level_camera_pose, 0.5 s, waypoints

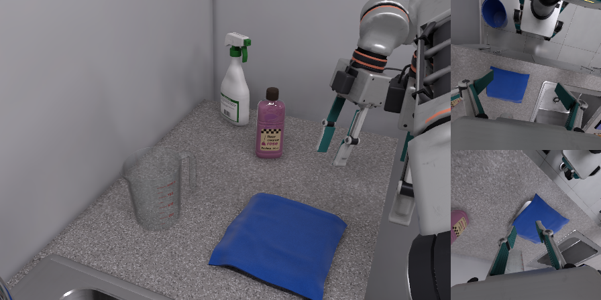R 220 493 752, -26 95 -15, 39 -4 -92, 50. L 260 397 504, 0 100 0, -40 0 -92, 144. Camera 660, 0 55 84, 100 0 0
R555623438474595485539496408050 L565599376500600500460500408144

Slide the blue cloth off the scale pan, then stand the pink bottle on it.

R534646422469592477559500419046
